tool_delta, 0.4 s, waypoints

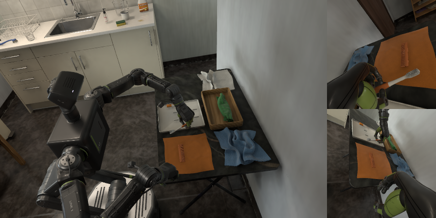R -117 910 545, 0 100 0, 58 0 81, 28, tips 15 25 125, 24 68 126, 6 68 125, -10 40 66, -21 39 59. L -13 971 918, -1 100 1, -60 -1 80, 3, tips 17 -32 107, 20 -54 108, 7 -45 63, -10 -43 56, -22 -42 51. Base. Camera 1029, -10 66 74, 99 15 0

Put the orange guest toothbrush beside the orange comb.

R500500500500500500501t500500500i500500500m500500500r500500500l501500500 L553461503500500448497t500498498i500507496m500500500r500500500l500500500 B500500500
